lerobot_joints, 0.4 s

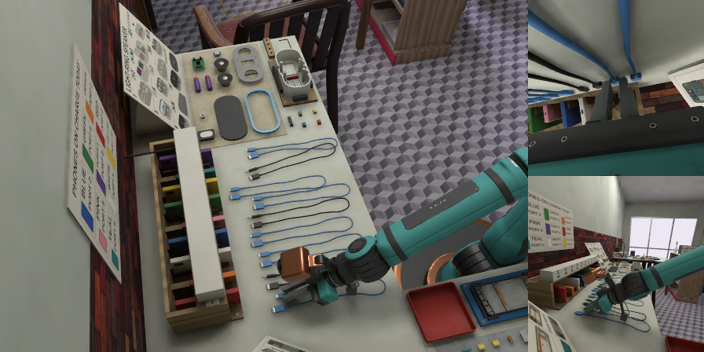R joints 5 -9 129 -53 10 58, 685 -84 869, 78 -21 -58, 26 97 0, 11. Camera 889 310 1964, -21 -55 -81, -92 39 -3
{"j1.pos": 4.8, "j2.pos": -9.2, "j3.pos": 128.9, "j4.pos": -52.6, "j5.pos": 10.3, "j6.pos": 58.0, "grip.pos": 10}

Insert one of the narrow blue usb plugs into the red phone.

{"j1.pos": 9.4, "j2.pos": -9.7, "j3.pos": 129.5, "j4.pos": -56.1, "j5.pos": -3.9, "j6.pos": 72.3, "grip.pos": 0}
